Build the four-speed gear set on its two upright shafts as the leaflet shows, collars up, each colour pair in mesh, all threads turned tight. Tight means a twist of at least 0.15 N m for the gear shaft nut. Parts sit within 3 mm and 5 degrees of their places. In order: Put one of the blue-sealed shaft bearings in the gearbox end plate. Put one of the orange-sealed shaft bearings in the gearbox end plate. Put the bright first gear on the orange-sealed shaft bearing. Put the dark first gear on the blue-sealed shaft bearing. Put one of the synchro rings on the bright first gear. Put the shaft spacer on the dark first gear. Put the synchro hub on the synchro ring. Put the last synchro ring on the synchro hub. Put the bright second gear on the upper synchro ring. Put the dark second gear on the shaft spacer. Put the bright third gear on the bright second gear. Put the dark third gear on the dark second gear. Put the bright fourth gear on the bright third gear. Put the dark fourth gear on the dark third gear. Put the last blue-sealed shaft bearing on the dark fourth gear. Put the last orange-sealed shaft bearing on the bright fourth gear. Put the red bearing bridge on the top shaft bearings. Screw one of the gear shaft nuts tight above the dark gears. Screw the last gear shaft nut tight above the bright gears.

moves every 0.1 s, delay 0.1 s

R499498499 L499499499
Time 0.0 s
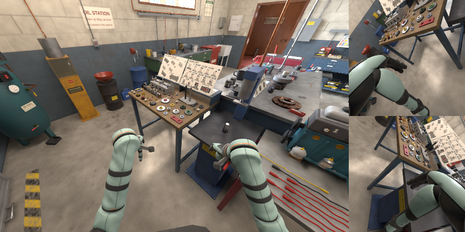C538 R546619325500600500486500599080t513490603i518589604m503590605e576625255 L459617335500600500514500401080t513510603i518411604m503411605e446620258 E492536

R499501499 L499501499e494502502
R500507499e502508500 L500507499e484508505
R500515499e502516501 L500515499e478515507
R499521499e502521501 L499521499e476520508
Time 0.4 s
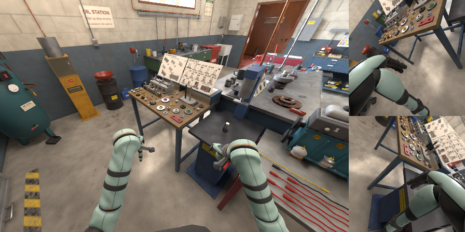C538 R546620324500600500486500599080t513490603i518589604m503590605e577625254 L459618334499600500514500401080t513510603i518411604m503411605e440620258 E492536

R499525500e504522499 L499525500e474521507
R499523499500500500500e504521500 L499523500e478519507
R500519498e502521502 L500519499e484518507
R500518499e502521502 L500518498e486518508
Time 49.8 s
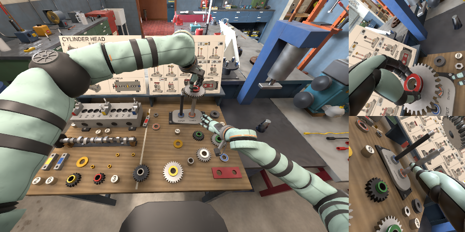C549 R543617328503596528462475589023t546587563i522618585m504629585e609598254 L523573360500600499437499423033t512484604i521438605m505439605e445530303 E499541

L509504519
L503501509
hold
L498497499501499500500t505465487i497520494m500517493
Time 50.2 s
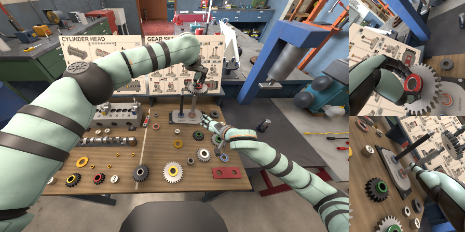C549 R542617328503596528462475589023t546587563i522618585m504629585e609598254 L526575366500600500437500423033t512484604i521438605m505439605e452534303 E499541

hold
hold
hold
hold
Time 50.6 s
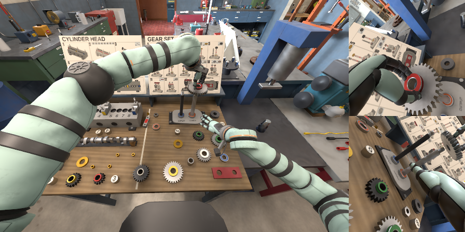C549 R543617328503596528462475589023t546587563i522618585m504629585e609598254 L526575366500600500437500422033t514484605i520438605m506439605e452534303 E499541

R498498498 L497496497
hold
hold
hold
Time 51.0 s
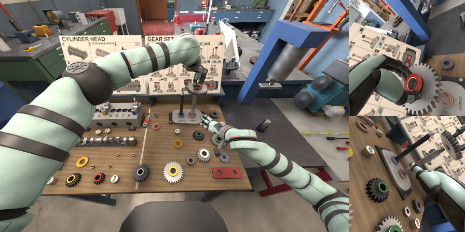C549 R542617328503596528462475589023t546587563i522618585m504629585e609598254 L525575366500600500437500422033t514484605i520438605m506439605e452533303 E499541

hold
R496498508 L497500499
R493498516500500499500 L496505500
R493498517 L496507500
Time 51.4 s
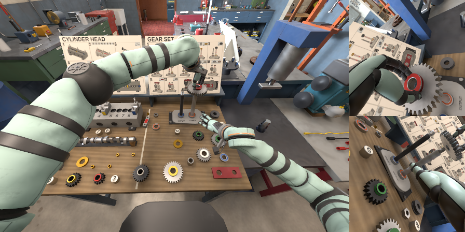C549 R541617332504596528462476589023t546587563i522618585m504629585e607598258 L525577367500600500437500422033t514484605i520438605m506439605e451535304 E499541

R494498514 L497507499
R495497511500500500500 L499507497t502465487
R496497511 L500506497
R496498511 L499506497
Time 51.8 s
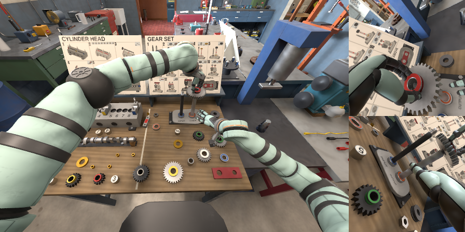C549 R539617338504596527462476589023t546587563i522618585m504629585e604598263 L525582367500600500437500422033t513484604i520438605m506439605e451537304 E499541

R495498510 L498507498
R496498506 L498508498
L499511498
L499517498e503510500
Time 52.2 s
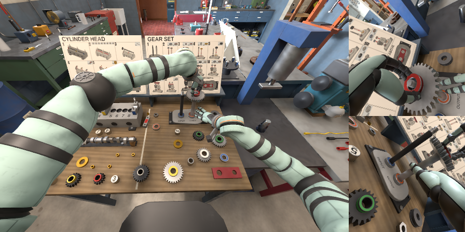C549 R538617342504596527462476589023t546587563i522618585m504629585e603598265 L525587367500600500437500422033t512484604i520438605m506439605e451540304 E499541

L499523498e503513500
L498521498e503514500
L498515498e502511499
L499507498e503507499
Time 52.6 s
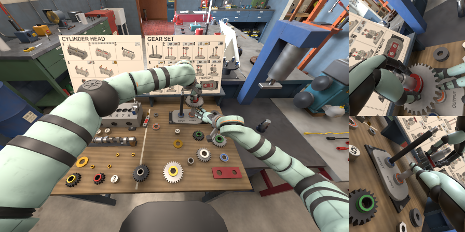C549 R538617342504596527462476589023t546587563i522618585m504627587e603598265 L525597367500600500437500422033t512485604i520438605m506439605e451545304 E499541

Le503504499
hold
R499496500m499504496
L499501498t504473492i498514496m499513495
Rm499503496 Lt501490498i499505499m500505498
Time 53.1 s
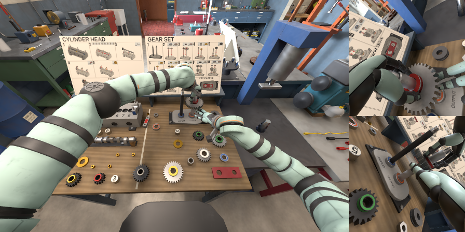C549 R538617342504596527462477589022t546587563i522618585m504627589e603598265 L525598367500600500437500422033t512484604i520438605m506439605e452546304 E499541

Rm498506492 L498499498t500501500i500499500m500499500
Rm499505493 Lt500501500i500499500m500499500
Rm499507491 L499498498t500502500i500498500m500499500
Rm499506493 Lt500502500i500498500m500498500
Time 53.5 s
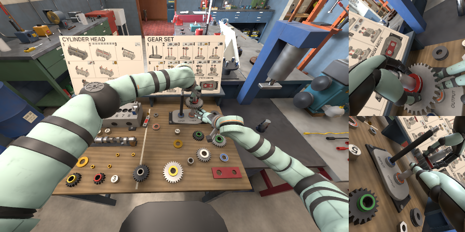C549 R538617342504596527462477589021t546587563i522618585m504625590e602598265 L525598367500600500437500422038t512487604i520436605m506437605e451546304 E499541

Rm499507492 L498495498t500505500i500495500m500495500
Rm498507491 L498485498t500508500i500489500m500490500
R498497499m499508490 L499475498t501505500i500493500m500493500
R498503499 L499472498t501502500i500498500m500497500
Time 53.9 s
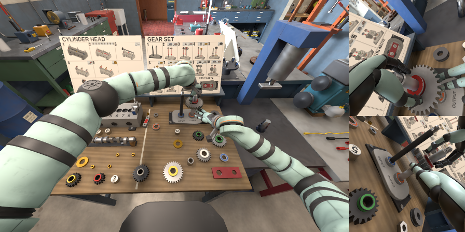C549 R538618342504596527462477590022t546587563i522618585m503625589e602598265 L525593367500600500437500422053t512493605i520427605m506429605e451543304 E499541

R499510499 L498476498
R499514499m500506491 L498486499t500499500
R498515499
R498515499m500505494
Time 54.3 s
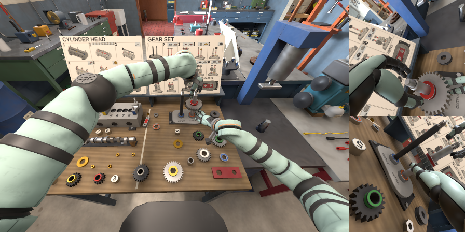C549 R538624342504596527462476589025t546587563i522618585m503631581e602600263 L525587367500600500437500422051t513493604i520429605m506429605e451540304 E499541

R499515499m501504495 L499498498
R499514499
R499514499m501502497
R499513498m501501499
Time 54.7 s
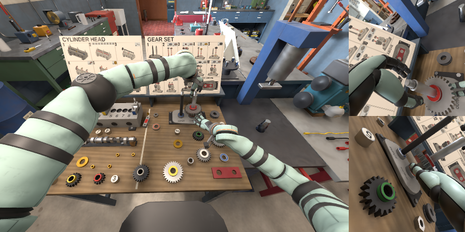C549 R538632342504596527462476589026t546587563i522618585m503634579e601603260 L525587367500600500437500422051t513493604i520429605m506429605e451540304 E499541

R499510497
R500506497m500500499
R501504496m500500499
R500501495m500501499
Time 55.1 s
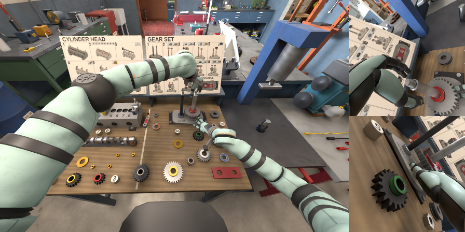C549 R539636341504596527462477589025t546587563i522618585m504631583e601604258 L525587367500600500437500422051t513493604i520429605m506429605e451540304 E499541

R500498495m500501499
R501497494i500502497m499500500
R501497493i500502497m499501499
R501496492i500502496m499501498
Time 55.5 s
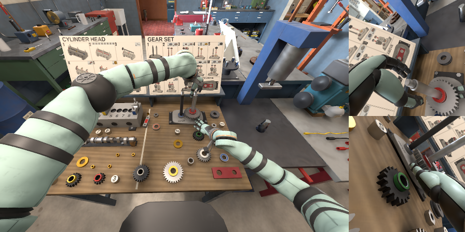C549 R539636338504596527462477589023t546587563i522618584m504628587e601604256 L525587367500600500437500422051t513493604i520429605m506429605e451540304 E499541

R501493491
R502487488i501502497m499502497
R504481485
R504478484
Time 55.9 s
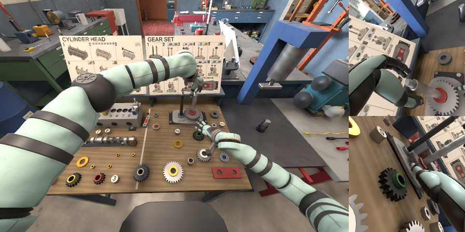C549 R541632334504596527462476589024t546587563i522618584m503629585e604603253 L525587367500600500437500422051t513493604i520429605m506429605e451540304 E499541

R502475485i500502497m500500501
R500475488
R499478492m500499501
R499487496m501500500
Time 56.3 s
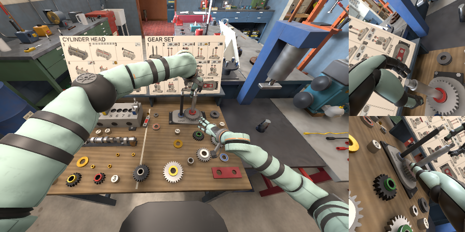C549 R541622329504596528462476589024t546587563i522618584m503629586e607601253 L525587367500600500437500422051t513493604i520429605m506429605e451540304 E499541

R499495498
Rm500499500
R499498499m500499501
hold
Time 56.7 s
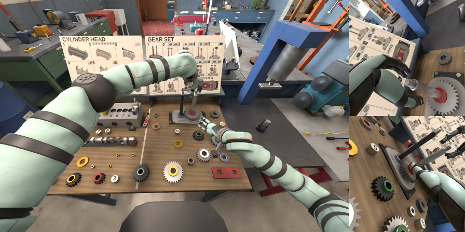C549 R541621328504596527462476589024t546587563i522618584m504629586e607601253 L525587367500600500437500422051t513493604i520429605m506429605e451540304 E499541

hold
R499498500 L499498499
hold
hold
L498498499
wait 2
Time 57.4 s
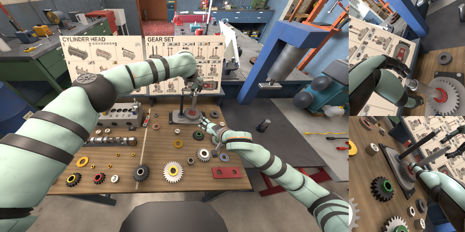C549 R541621329504596527462476589024t546587563i522618584m504629586e607601254 L525587367500600500437500422051t513493604i520429605m506429605e451540304 E499541

Rt503499501i500501499m500499501
Rt516484509i497494505m499481514
Rt518460525i493483514m499441518
Rt500436537i492478516m501416491
Rt464423534i494477514m502432466
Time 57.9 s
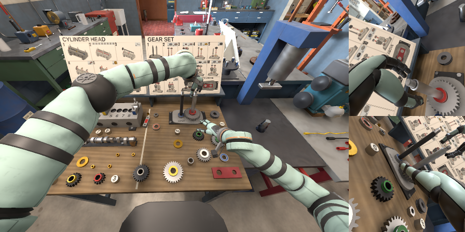C549 R541621329504596527462476589021t564553585i516605596m501571603e607601253 L525587367500600500437500422051t513493604i520429605m506429605e451540304 E499541

Rt454438519m504466460
Rt464463504
Rt483482497
Rt491492498m500499497
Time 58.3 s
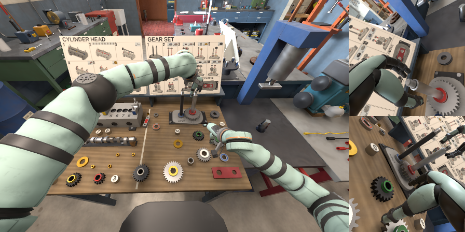C549 R541621329504596527462476589057t519493604i513589604m505537564e607601254 L525587367500600500437500422051t513493604i520429605m506429605e451540304 E499541

Rt494496499 Li500499500m499501500
Rt495499500 Lt500504501i498495501m499510497
Lt500511500i496488500m498526484
Rt499500500 Lt500515499i495486499m499531468
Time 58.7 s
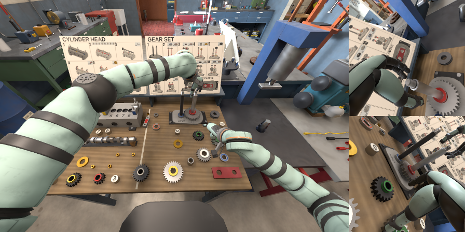C549 R541621329504596527462476589060t513490603i513589604m505536562e607601254 L525587367500600500437500422052t513497605i518423606m504441601e451540304 E499541

Lt500514498i494488498m501523465
Li496494498
hold
Lm500501495
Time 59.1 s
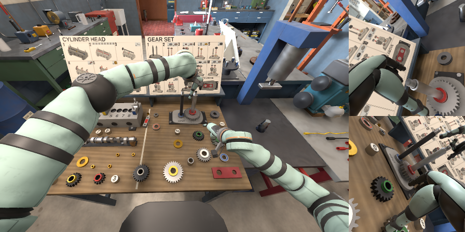C549 R541621329504596527462476589061t513489603i513589604m505536562e607601254 L525587367500600500437500422059t512511603i513413605m505464567e451540304 E499541

Lm500500496
R494498499498498502500t500505501i500491499 L496491496500501499500t500495501i500505500
R484498499493494506500t500509500 L492478493499501498500t500491500i500511493
R477498499490491509500t500510497i500491497 L484469488498501497500t500488496i500511491e478481501
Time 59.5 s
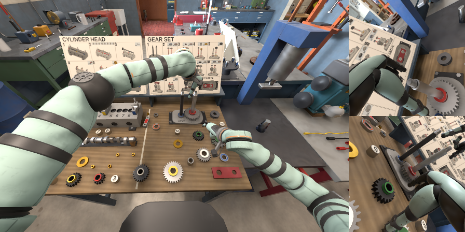C549 R538621329499597523459479589052t513494604i513581604m505536562e606600256 L523583366501600499437500423051t513506604i512420606m505464563e448538305 E499541

R476498499489490510500i500494495 L475465482496502496500t500487489i500508488
R476498498489489510500t500505494 L467468475495502495500t500488487i500506490
R476498498489489510500t500503500i500497500 L461477471496502495500t500493491i500503494
R476499498489490510500t500509500i500492499m500500498 L458487469496502496500t500496495i500503497
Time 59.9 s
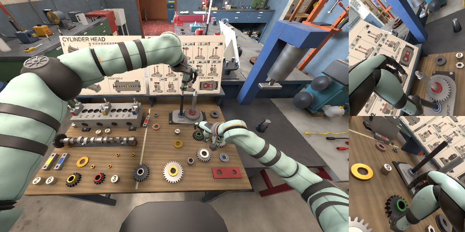C549 R527621328482598505448486584041t513502599i513575600m505536562e605597263 L510571356508600495435501424031t513491592i513431592m505464563e428530303 E499541

R476499499489490509500t498501498i500501499m500501500 L456494467495502496500t500499500
R477498499488489508500t499499497m500500501 L456498467494502496500t500492499i501509498m500500498
R477498499488489508500t500496497m500500501 L456499467495502497500t500499500i500501500m500499500
R477499499488489507500t501498499 L456500467495502497500i500498500
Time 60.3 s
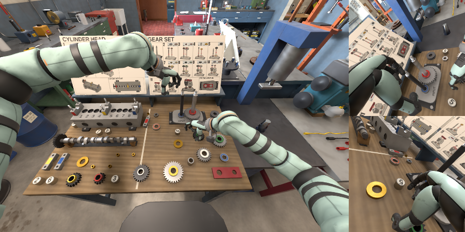C549 R517621327470594483436494577039t512504598i513575599m505537562e601595271 L492569342514598489433501426023t513486591i514437591m505463562e405530295 E499541

R477501499488489507500 L457501467495502496500m500500501
R480504499489489507500 L457504467495502496500
R485508500489489506500 L457509468495502496500
R490508500492492504500 L459514469495503496500
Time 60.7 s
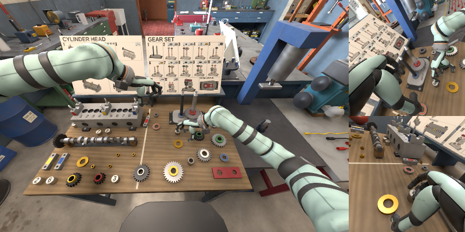C549 R508623327466586461424500565040t513503598i513576599m505537562e593595278 L473572328520597483431501427028t513489591i513432591m505463563e385533281 E499541

R496503499496497502500 L461520470495503497500
R500500499 L464525471495502497500
R501499499 L466529473495502497500
L466531474495502497500
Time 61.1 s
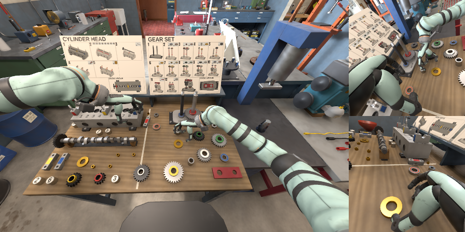C549 R507624327466584457422500563040t513503598i513576599m505537562e592595279 L457582316524594477429501429028t513489591i513432591m505463563e373536264 E499541

L466532474495502496500
L466532474495502496500
L466532475495502497500
L467531475496502497500
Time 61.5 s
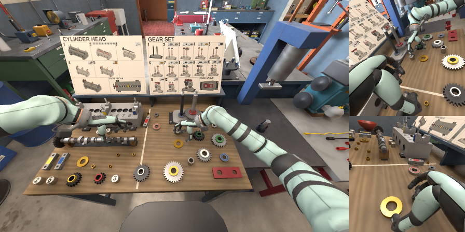C548 R507624327466584457422501563040t513503598i513576599m505537562e592595279 L442597305529591469427500431028t513489591i513432591m505463563e367538249 E499541

L467531475496502497500
L467531474496502497500
L467531474496502497500
L470529476496502498500
